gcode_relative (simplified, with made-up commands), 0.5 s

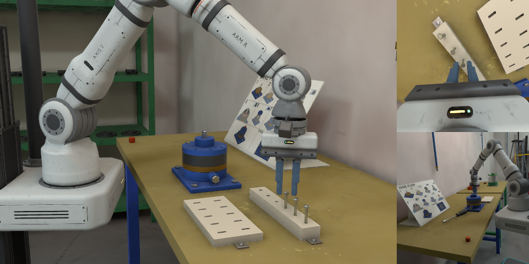R 570 -219 71, 0 0 -100, -97 25 0, 19. Base. Camera 352 -1056 368, 3 98 -20, 100 -3 0

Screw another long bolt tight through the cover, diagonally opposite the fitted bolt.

G91 G1 X0.2 Y-0.1 Z-0.4 A0.0 B0.0 C0.0 S0.2
